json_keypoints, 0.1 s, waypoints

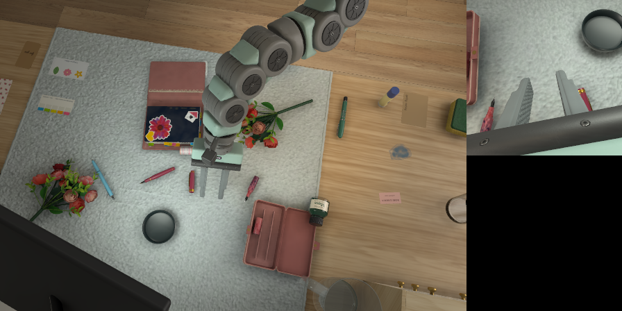R 560 -113 68, 59 -3 -80, 10 -99 11, 34. Base. Camera 684 -30 891, -26 -6 -96, -19 98 -1
{"arm": {"points": [488.6, -109.0, 164.9, 557.0, -86.1, 65.3, 562.4, -139.3, 71.3]}, "base": [0.0, 0.0, 0.000]}

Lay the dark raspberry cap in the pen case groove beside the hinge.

{"arm": {"points": [469.4, -165.2, 161.1, 537.0, -135.9, 62.6, 543.7, -189.2, 66.1]}, "base": [0.0, 0.4, 0.000]}
